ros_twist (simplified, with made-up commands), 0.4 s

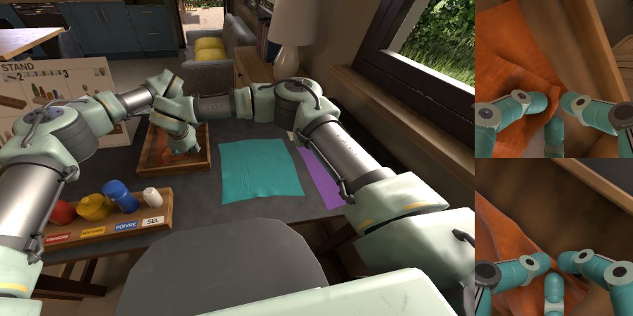R 571 90 27, 44 5 -90, -90 -2 -44, 9, tips 0 -12 145, 11 6 146, -11 7 145. L 752 99 28, 53 -1 -85, 85 3 53, 15, tips 0 16 147, 13 -8 147, -14 -8 147. Base. Head -10 48. Camera 105 -13 471, 65 -12 -75, -17 -98 0

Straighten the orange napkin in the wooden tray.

right_twist: {linear: {x: -0.004, y: -0.009, z: -0.002}, angular: {x: 0.00, y: 0.00, z: 0.00}}
right_gripper: {position: 0.000}
right_thumb: {thumb_x: 0.000, thumb_y: 0.007, thumb_z: 0.001}
right_index: {index_x: -0.009, index_y: -0.005, index_z: -0.003}
right_middle: {middle_x: 0.007, middle_y: -0.005, middle_z: -0.002}
left_twist: {linear: {x: -0.005, y: -0.007, z: -0.001}, angular: {x: 0.00, y: 0.00, z: 0.00}}
left_gripper: {position: 0.000}
left_thumb: {thumb_x: 0.000, thumb_y: -0.014, thumb_z: 0.000}
left_index: {index_x: -0.010, index_y: 0.006, index_z: 0.001}
left_middle: {middle_x: 0.011, middle_y: 0.007, middle_z: 0.001}
cmd_vel: {linear: {x: 0.000, y: 0.000}, angular: {z: 0.000}}
head: {pan: 0.00, tilt: 0.00}
